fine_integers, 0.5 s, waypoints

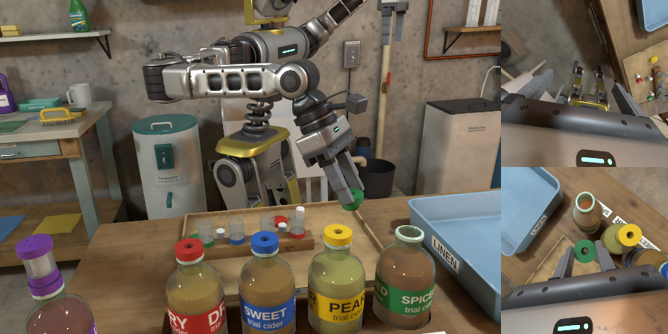R 510 -486 235, 48 2 -88, 3 -100 0, 39. L 382 128 427, 0 0 -100, 0 -100 0, 110. Base. Camera 717 -1050 529, -55 74 -38, 82 57 -5
50967,-48578,23476,-30354,-462,-7741,3947,38240,12773,42704,-31408,-7,-12,11000,0,0,0

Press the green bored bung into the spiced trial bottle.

60489,-49955,24676,-30850,4026,-7871,2448,38213,12851,42749,-31409,-14,8,11000,-63,5,-2
